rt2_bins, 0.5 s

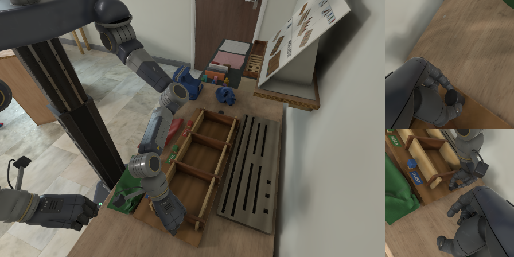R 393 -235 161, 4 4 -100, 67 74 5, 22, tips 15 21 124, 15 73 126, 6 43 74, -10 41 66, -22 39 59. L 572 -89 55, 0 1 -100, -97 23 0, 13, tips 17 -28 124, 15 -66 126, 6 -45 63, -10 -43 56, -22 -42 51. Base. Camera 738 -192 720, -41 54 -74, 79 62 1

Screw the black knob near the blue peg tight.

0 128 128 128 128 128 128 194 128 128 128 128 128 128 128 128 128 128 128 128 128 128 128 128 128 128 128 128 128 206 131 143 132 126 112 132 128 128 128 128 128 128 128 128 128 128 128 128
